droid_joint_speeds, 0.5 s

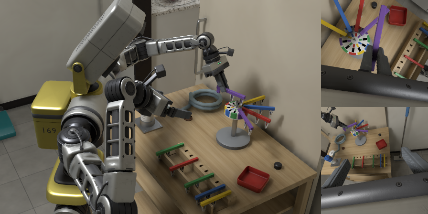R joints 89 59 -22 132 -74 90 37, 320 -152 546, 58 60 -55, 70 -72 -5, 110. L joints 51 71 -36 93 -90 77 -21, 505 388 282, 43 -31 -85, -58 -81 0, 11. Torso joints 481. Base. Camera 368 -1201 1236, -6 83 -55, 100 8 1

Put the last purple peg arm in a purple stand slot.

[0.00, 0.00, 0.00, 0.00, 0.00, 0.00, 0.00, 0.00, 0.14, -0.16, -0.14, 0.05, -0.82, 0.08, 1.46, 1.00, 0.000, 0.000, 0.000, 0.000]
